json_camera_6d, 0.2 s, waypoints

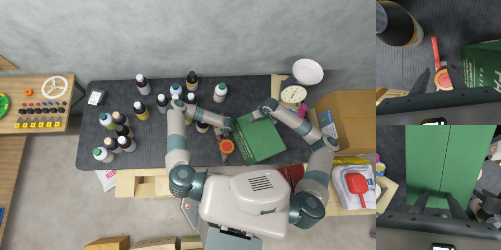R 452 -38 1351, -1 26 96, -94 34 -10, 59. L 244 78 1470, 2 33 94, 95 -31 9, 56. Base. Camera 2279, -2 -32 -95
{"right": {"position": [0.452, -0.038, 1.351], "rotation": [0.353, 0.903, -0.244, -0.936, 0.338, -0.099], "gripper": 0.059}, "left": {"position": [0.244, 0.078, 1.470], "rotation": [-0.320, -0.893, 0.317, 0.947, -0.307, 0.092], "gripper": 0.056}, "base": [0.000, 0.000, 0.000]}

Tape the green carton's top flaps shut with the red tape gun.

{"right": {"position": [0.452, -0.035, 1.359], "rotation": [0.353, 0.904, -0.242, -0.936, 0.338, -0.102], "gripper": 0.058}, "left": {"position": [0.244, 0.098, 1.529], "rotation": [-0.326, -0.891, 0.316, 0.945, -0.313, 0.093], "gripper": 0.056}, "base": [0.000, 0.000, 0.000]}
